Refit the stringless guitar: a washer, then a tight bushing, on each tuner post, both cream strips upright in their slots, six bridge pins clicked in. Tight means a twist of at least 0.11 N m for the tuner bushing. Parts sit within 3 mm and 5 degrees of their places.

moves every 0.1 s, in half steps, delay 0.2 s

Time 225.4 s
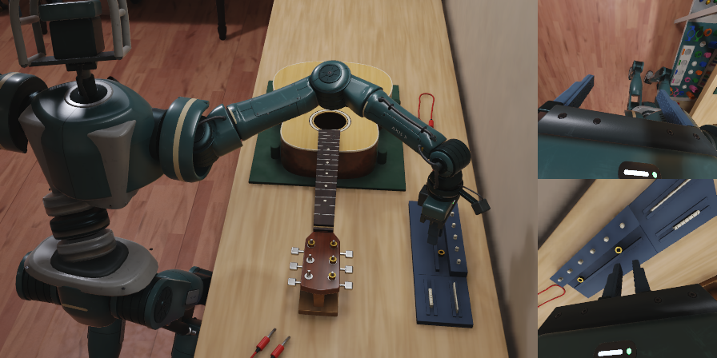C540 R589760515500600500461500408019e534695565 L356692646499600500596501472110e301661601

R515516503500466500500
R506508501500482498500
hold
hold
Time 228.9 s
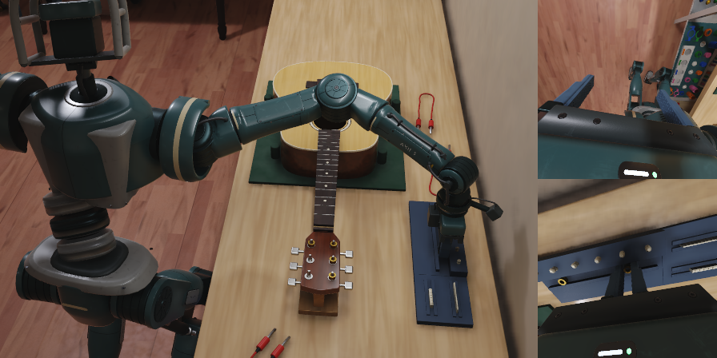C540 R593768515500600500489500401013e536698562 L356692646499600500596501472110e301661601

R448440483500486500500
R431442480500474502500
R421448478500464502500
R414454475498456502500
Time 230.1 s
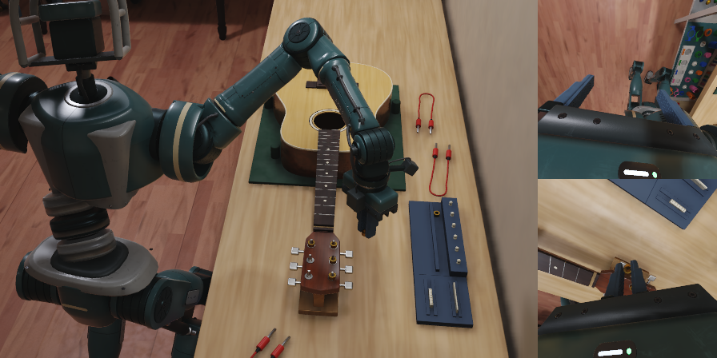C540 R543740501501600500564500423013e519669571 L356692646499600500596501472110e301661601

R412502474500458502500
R423512478498462502500e477466476
R446518486498470502500e484476479
R470520491498478500500
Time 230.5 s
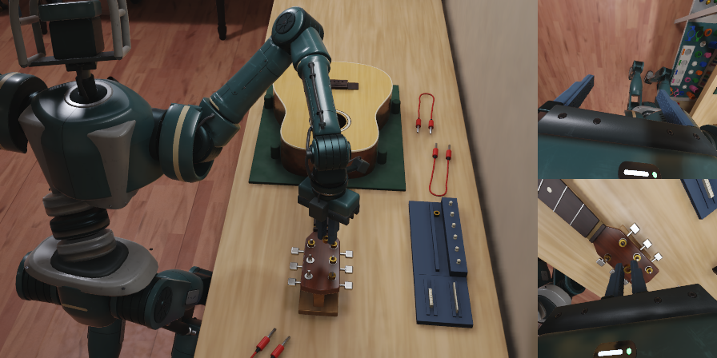C540 R524741495500600500585500447013e514661566 L356692646499600500596501472110e301661601

R489514494
R498504498
hold
hold
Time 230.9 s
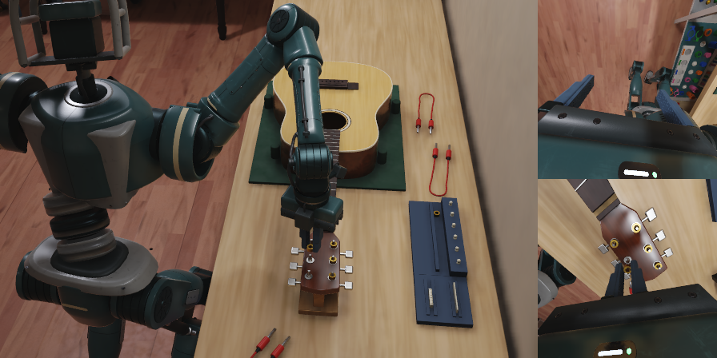C540 R520743494500600500589500455013e513660564 L356692646499600500596501472110e301661601

R500512500
R500522500
R500522500
R500516500
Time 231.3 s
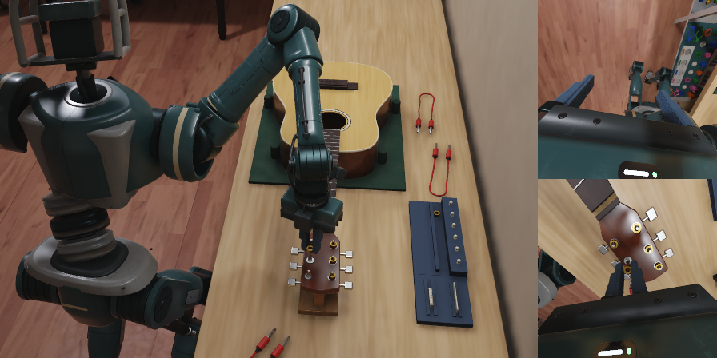C540 R520746494500600500589500455013e513660563 L356692646499600500596501472110e301661601

R500512500
R500510500
R500510500
R500508500
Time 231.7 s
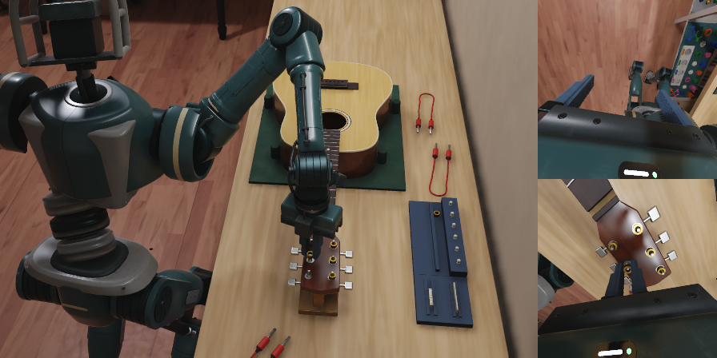C540 R520749494500600500589500455013e514660562 L356692646499600500596501472110e301661601

R500506500
R500504500
hold
hold
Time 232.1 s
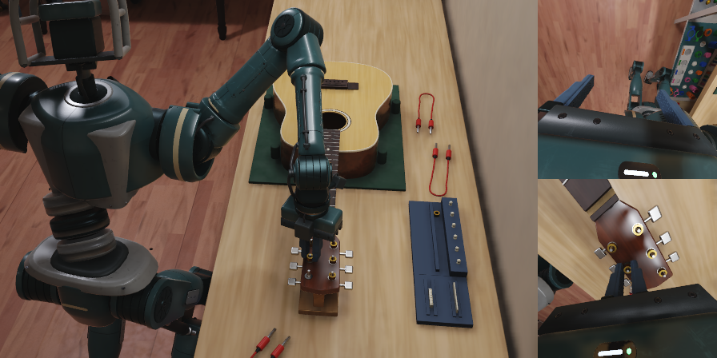C540 R520750494500600500589500455013e515661561 L356692646499600500596501472110e301661601

R502502500500534500500
R502502500500570500500
R504502499500582500500
R502502498502584500500
R502502498500584500500
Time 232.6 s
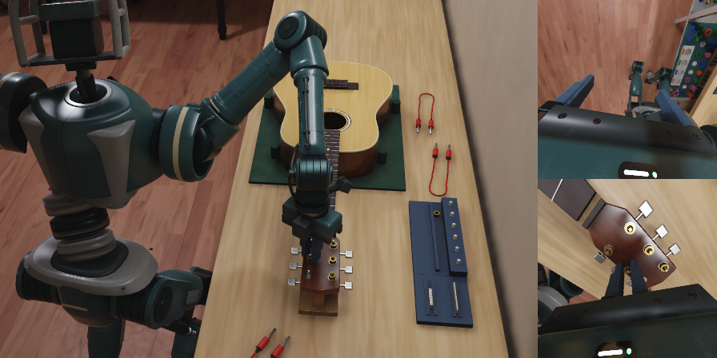C540 R520750494500600500570500428013e519666564 L356692646499600500596501472110e301661601

R502502498500584500500
R502502498500586500500
R502502498500584500500
R502502498500584498500
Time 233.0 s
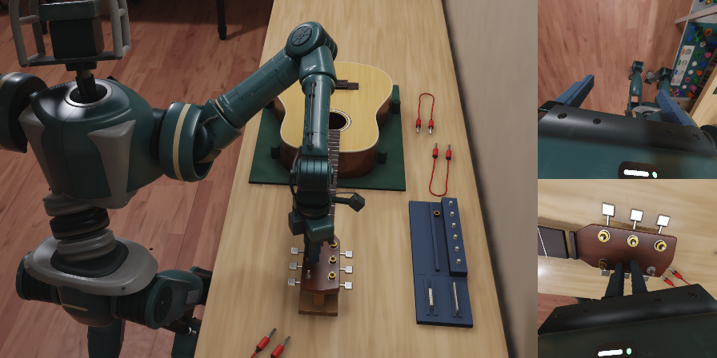C540 R521750494500600500513500401013e524673566 L356692646499600500596501472110e301661601

R502502498500584498500
R500500498500584500500
R500500498500584500500
R500500498500584498500
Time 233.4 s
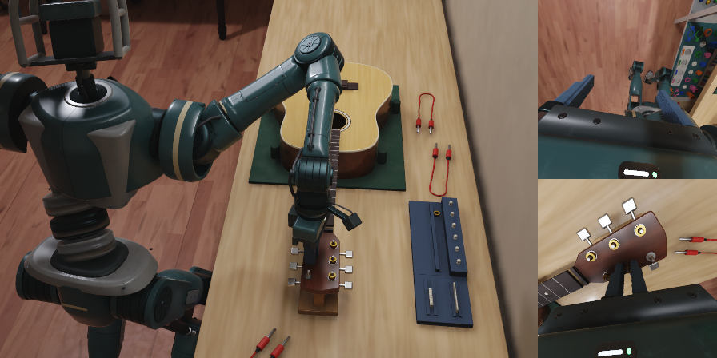C540 R520750493500600500452500412013e528680566 L356692646499600500596501472110e301661601

R500500498500584498500e508518501
R500500498500584500500
R500500500500584500500
R500500500500584498500
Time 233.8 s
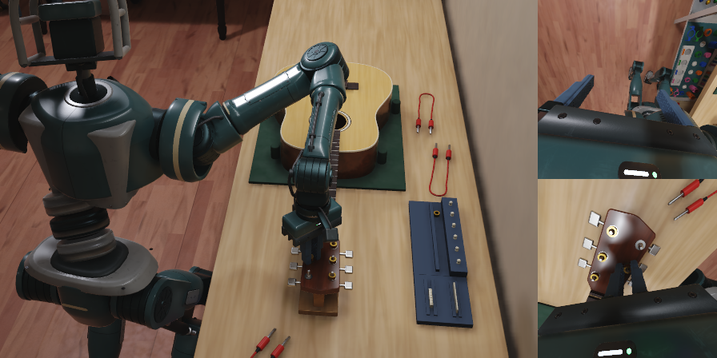C540 R520750493500600500409500459013e530684567 L356692646499600500596501472110e301661601

R498500500500584498500
R498500500500584498500
R500500500500584498500
R500500502500584498500
